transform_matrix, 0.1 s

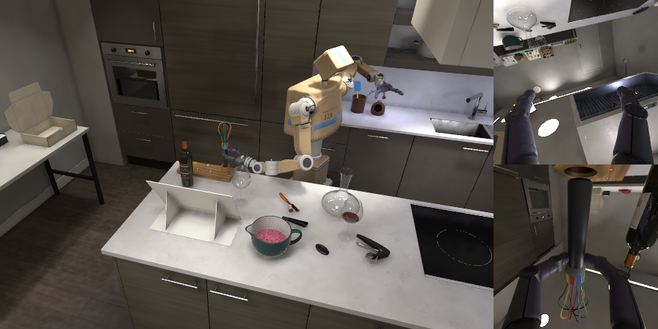R -262 -581 179, -99 -7 11, 7 -100 0, 19, tips 0 -17 145, 0 18 145. L 328 246 434, 57 -82 -7, 81 55 20, 126, tips 0 75 146, 0 -74 147. Base. Camera 923 -1862 1190, -53 66 -53, 77 63 2
right matrix: -0.107 0.073 -0.992 -0.262 -0.006 -0.997 -0.073 -0.581 -0.994 -0.002 0.107 0.179; gripper: 0.019; thumb: 0.000 -0.017 0.145; index: 0.000 0.018 0.145
left matrix: 0.124 0.815 0.566 0.328 0.170 0.545 -0.821 0.246 -0.978 0.198 -0.071 0.434; gripper: 0.126; thumb: 0.000 0.075 0.146; index: 0.000 -0.074 0.147
base: 0.000 0.000 0.000

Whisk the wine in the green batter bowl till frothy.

right matrix: -0.120 0.082 -0.989 -0.262 -0.009 -0.997 -0.081 -0.581 -0.993 -0.001 0.120 0.176; gripper: 0.004; thumb: 0.000 0.014 0.128; index: 0.000 -0.028 0.113
left matrix: 0.124 0.815 0.566 0.327 0.170 0.545 -0.821 0.246 -0.978 0.199 -0.071 0.434
